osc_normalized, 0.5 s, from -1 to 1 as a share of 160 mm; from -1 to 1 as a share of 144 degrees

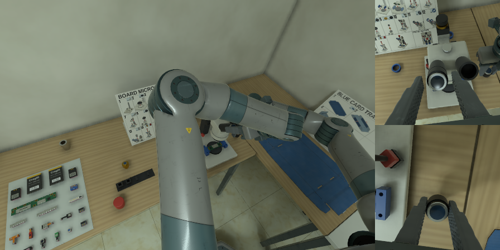R 717 -258 59, 1 0 -100, 17 -99 0, 37. L 578 -88 335, 64 12 -76, 18 -98 0, 50. Base. Camera 190 273 909, 59 -24 -77, -28 -96 8

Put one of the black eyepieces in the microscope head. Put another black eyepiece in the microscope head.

[-0.196, -0.014, 0.541, 0.010, -0.064, 0.000, 0.58, -0.217, 0.046, 0.325, -0.005, 0.024, -0.002, 0.07, 0.000, 0.000, 0.000]
